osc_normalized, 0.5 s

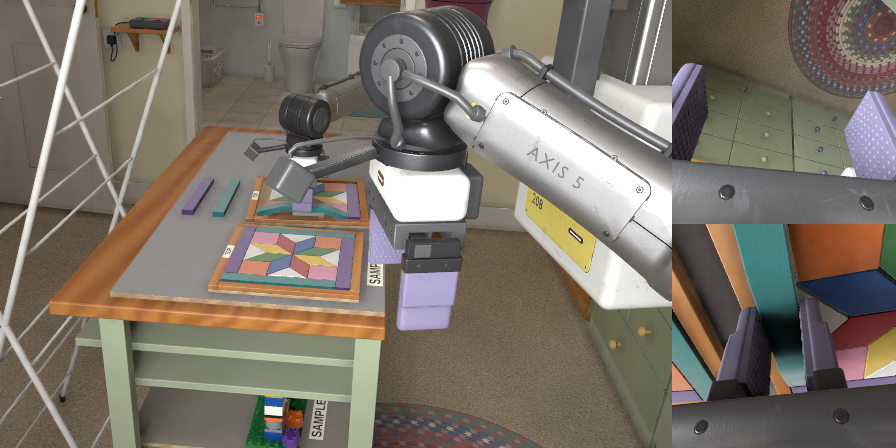R 411 -384 909, 0 0 -100, -16 -99 0, 23. L 419 368 1156, 0 0 -100, 0 -100 0, 94. Base. Camera 563 834 1419, -16 -90 -41, -99 16 5

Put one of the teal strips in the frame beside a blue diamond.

[-0.001, -0.005, -0.049, 0.000, 0.000, 0.000, 0.56, 0.000, 0.000, 0.000, 0.000, 0.000, 0.000, -1.00, 0.000, 0.000, 0.000]
